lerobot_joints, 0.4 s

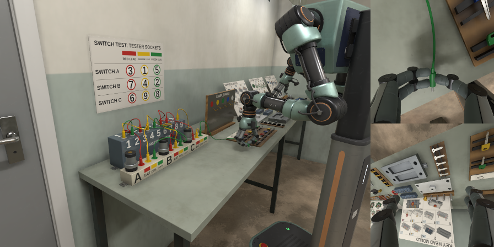R joints -3 11 138 1 -110 -92, 428 -293 223, 42 -15 -89, -6 98 -19, 126, tips 0 -75 146, 12 74 147, -12 74 147. L joints -33 -4 128 -3 -95 73, 241 225 30, 0 -1 -100, -25 -97 1, 6, tips 0 13 129, 12 -11 130, -12 -10 131. Torso joints 822. Base. Camera -403 1020 420, 80 -54 -28, -56 -83 1
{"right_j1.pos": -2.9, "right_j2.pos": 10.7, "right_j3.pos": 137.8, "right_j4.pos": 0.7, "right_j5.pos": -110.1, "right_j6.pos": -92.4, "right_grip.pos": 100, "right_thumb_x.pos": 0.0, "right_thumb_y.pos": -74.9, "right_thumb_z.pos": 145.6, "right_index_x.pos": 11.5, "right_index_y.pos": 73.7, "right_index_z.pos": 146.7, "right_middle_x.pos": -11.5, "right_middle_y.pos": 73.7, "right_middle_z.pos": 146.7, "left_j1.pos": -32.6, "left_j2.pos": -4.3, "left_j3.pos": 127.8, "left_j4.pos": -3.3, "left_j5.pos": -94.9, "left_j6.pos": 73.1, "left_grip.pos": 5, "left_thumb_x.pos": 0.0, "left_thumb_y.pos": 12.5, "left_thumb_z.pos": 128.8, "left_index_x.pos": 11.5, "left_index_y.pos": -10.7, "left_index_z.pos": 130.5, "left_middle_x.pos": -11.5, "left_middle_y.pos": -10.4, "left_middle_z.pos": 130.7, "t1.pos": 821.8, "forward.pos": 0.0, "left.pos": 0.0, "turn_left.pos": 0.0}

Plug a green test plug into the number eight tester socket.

{"right_j1.pos": -2.9, "right_j2.pos": 10.5, "right_j3.pos": 137.8, "right_j4.pos": 0.5, "right_j5.pos": -110.1, "right_j6.pos": -92.5, "right_grip.pos": 100, "right_thumb_x.pos": 0.0, "right_thumb_y.pos": -74.9, "right_thumb_z.pos": 145.6, "right_index_x.pos": 11.5, "right_index_y.pos": 73.6, "right_index_z.pos": 146.7, "right_middle_x.pos": -11.5, "right_middle_y.pos": 73.6, "right_middle_z.pos": 146.7, "left_j1.pos": -32.7, "left_j2.pos": 13.8, "left_j3.pos": 135.9, "left_j4.pos": 20.3, "left_j5.pos": -89.5, "left_j6.pos": 82.4, "left_grip.pos": 0, "left_thumb_x.pos": 0.0, "left_thumb_y.pos": -2.1, "left_thumb_z.pos": 119.6, "left_index_x.pos": 11.5, "left_index_y.pos": 1.9, "left_index_z.pos": 123.5, "left_middle_x.pos": -11.5, "left_middle_y.pos": 2.3, "left_middle_z.pos": 123.0, "t1.pos": 821.8, "forward.pos": -0.1, "left.pos": 0.2, "turn_left.pos": 0.0}
